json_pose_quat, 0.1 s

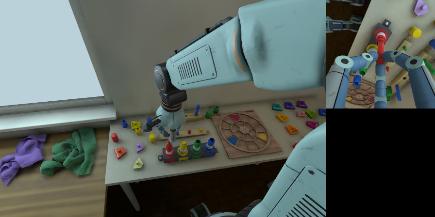R 309 4 177, -2 1 -100, 94 -33 -2, 10, tips 0 -13 146, 11 6 147, -11 6 146. Base. Camera 44 173 661, 59 -32 -74, -47 -88 0
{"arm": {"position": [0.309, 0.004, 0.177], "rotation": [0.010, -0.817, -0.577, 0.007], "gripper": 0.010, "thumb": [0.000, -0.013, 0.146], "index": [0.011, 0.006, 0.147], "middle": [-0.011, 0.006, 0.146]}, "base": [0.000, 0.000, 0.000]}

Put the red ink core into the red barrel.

{"arm": {"position": [0.309, 0.004, 0.146], "rotation": [0.010, -0.817, -0.577, 0.006], "gripper": 0.000, "thumb": [0.000, -0.005, 0.142], "index": [-0.001, 0.000, 0.140], "middle": [0.000, 0.000, 0.140]}}
